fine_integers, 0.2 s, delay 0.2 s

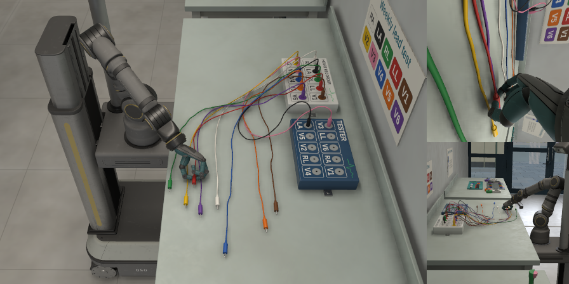R 260 -330 856, -1 -66 -75, 100 -1 0, 2, tips 15 29 90, 16 49 92, 6 37 55. Base. Camera 332 -1189 1917, -1 69 -72, 100 1 -1
26033,-33021,85583,18162,17978,-6821,178,1460,2872,8996,1596,4930,9157,564,3690,5537,0,0,0

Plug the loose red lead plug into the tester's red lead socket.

30618,-31656,90816,19822,18074,-5057,43,1558,3164,8903,1647,4429,8961,565,3795,5313,-6,4,0
